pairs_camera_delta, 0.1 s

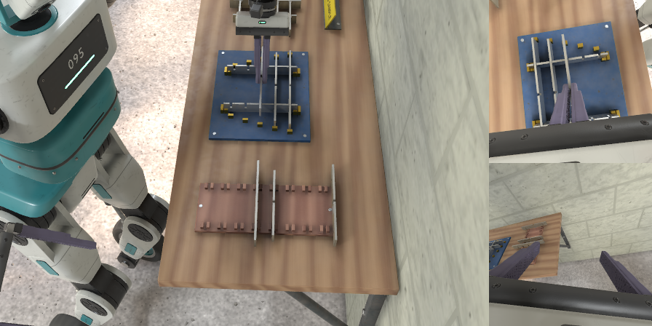R -264 199 924, 84 25 48, -13 96 -26, 128. L 44 -219 1494, 0 87 50, -100 -3 4, 5. Base. Camera 1921, -2 -62 -79

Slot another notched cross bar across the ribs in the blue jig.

R: position x=+0 y=+0 z=+0 | L: position x=+0 y=+6 z=+7 rotation rx=+0.0 ry=+0.0 rz=+0.0 grip=-5
